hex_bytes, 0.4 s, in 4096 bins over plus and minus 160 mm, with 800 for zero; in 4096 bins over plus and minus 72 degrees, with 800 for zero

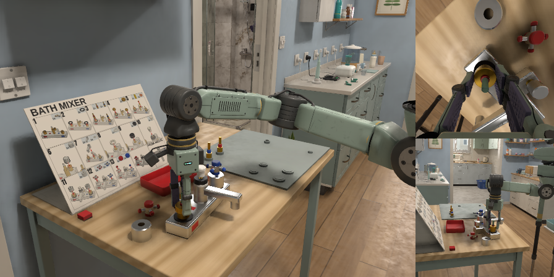R -56 422 718, 0 100 0, -36 0 93, 37. Base. Camera 495, 0 34 94, 100 0 0

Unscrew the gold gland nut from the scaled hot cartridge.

8048057F880080184690F800800800
